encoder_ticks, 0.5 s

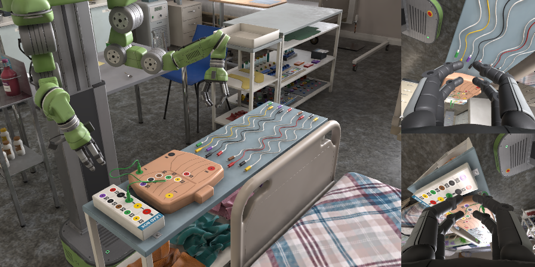R joints 24 -15 79 57 128 165 -63, 486 -284 170, 14 31 -94, -91 41 0, 16, tips 18 -16 147, 18 16 146, -18 17 147, -18 -17 147. L joints 26 -20 90 46 85 -152 -107, 481 292 169, 15 -31 -94, 90 43 0, 17, tips 18 16 146, 18 -16 146, -18 -17 147, -18 17 147. Torso joints 721. Base. Camera 1495 -829 855, -61 63 -48, 73 69 -3
2320,1874,2947,2696,3502,3925,1328,16,18,-16,147,18,16,146,-18,17,147,-18,-17,147,2339,1817,3072,2574,3020,321,828,17,18,16,146,18,-16,146,-18,-17,147,-18,17,147,721,0,0,2048

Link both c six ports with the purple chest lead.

2320,1874,2947,2695,3501,3925,1328,17,18,-16,146,18,16,147,-18,17,147,-18,-16,147,2338,1816,3073,2575,3020,321,828,17,18,16,146,18,-17,146,-18,-17,147,-18,17,147,721,11,142,2048
